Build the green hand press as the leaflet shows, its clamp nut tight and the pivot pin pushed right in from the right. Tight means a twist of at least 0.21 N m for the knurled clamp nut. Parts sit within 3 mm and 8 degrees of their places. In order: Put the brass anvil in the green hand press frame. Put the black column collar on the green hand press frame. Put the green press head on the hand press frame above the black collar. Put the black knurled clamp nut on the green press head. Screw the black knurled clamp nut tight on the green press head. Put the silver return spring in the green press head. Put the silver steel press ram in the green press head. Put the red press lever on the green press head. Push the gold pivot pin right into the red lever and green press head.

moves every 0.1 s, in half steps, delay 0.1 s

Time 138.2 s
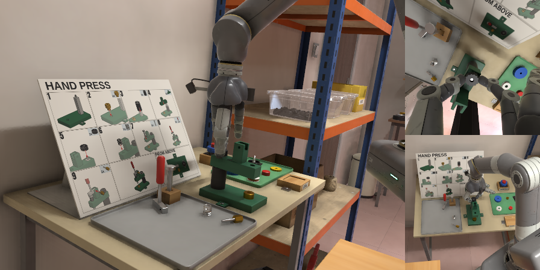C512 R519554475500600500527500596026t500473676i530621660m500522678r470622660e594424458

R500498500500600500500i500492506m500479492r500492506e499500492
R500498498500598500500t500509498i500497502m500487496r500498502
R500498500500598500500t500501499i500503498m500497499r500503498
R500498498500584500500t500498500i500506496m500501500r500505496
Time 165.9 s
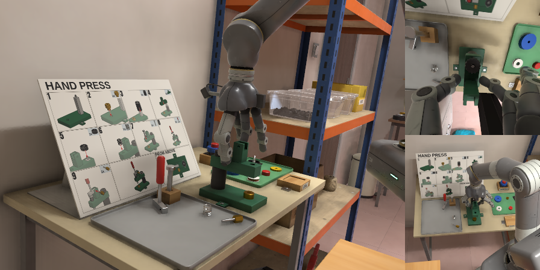C512 R524556471502600503552496585042t500461676i530608670m500526677r470606670e596423454

R481498517496456503500i500512491m500502501r500512491
R489500508496470503500t500503499i500510492r500511492
R496500503498486502500i500507494
Rr500505496
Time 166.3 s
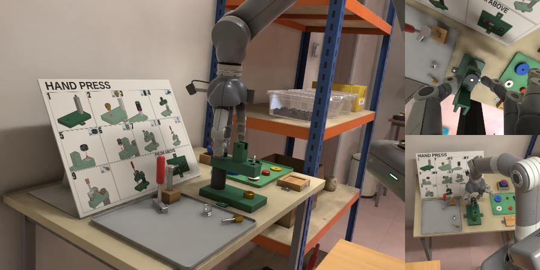C512 R518555475501600500523500597040t500466676i530620661m500530677r470619661e594424459

hold
Ri500501499m500501500
Rt500506500m500494500
Rt500511500m500489500
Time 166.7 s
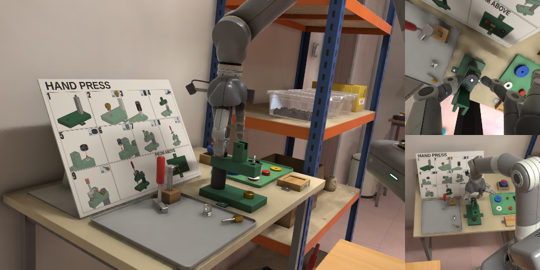C512 R518555475500600500521500598039t500467676i530624657m500530678r470624657e594424459

Rt500511500
Rt500504500m500489500
Rt500506497i500498502m500490496r500498502
Rt500516493i500493506m500475488r500493506
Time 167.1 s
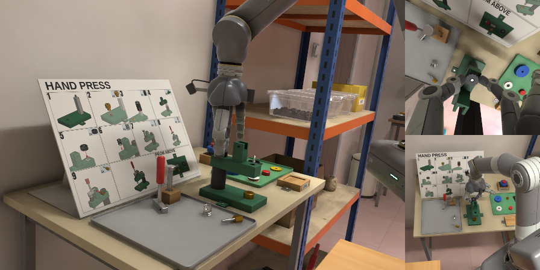C512 R519555475500600500521500598027t500473677i530624657m500523679r470624657e594424459

Rt500526488m500463480
Rt500526489i500492506r500492506
R500500500500508500500t500527489i500492506m500462481r500492506
R500500500500526500500i500492506r500492506
